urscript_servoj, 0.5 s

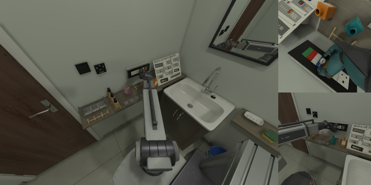R joints 37 91 70 18 -34 148, 675 -432 210, 94 -33 9, 4 -18 -98, 24, tips 15 18 122, 15 77 123, 6 36 87, -9 32 78, -18 32 70. Torso joints 649. Base. Camera 17 120 770, 55 -43 -72, -62 -79 0
servoj([0.6494, 1.5884, 0.070, 0.3156, -0.5943, 2.5841])
rq_move(190)
set_thumb([0.015, 0.018, 0.122])
set_index([0.015, 0.077, 0.123])
set_middle([0.006, 0.036, 0.087])
set_ring([-0.009, 0.032, 0.078])
set_little([-0.018, 0.032, 0.070])
set_torso([0.649])
set_base([0.000, 0.000, 0.0000])

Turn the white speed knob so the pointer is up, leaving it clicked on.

servoj([0.6762, 1.6004, 0.078, 0.4231, -0.6732, 2.4767])
rq_move(204)
set_thumb([0.015, 0.022, 0.122])
set_index([0.015, 0.073, 0.123])
set_little([-0.018, 0.033, 0.070])
set_base([0.000, 0.000, 0.0002])
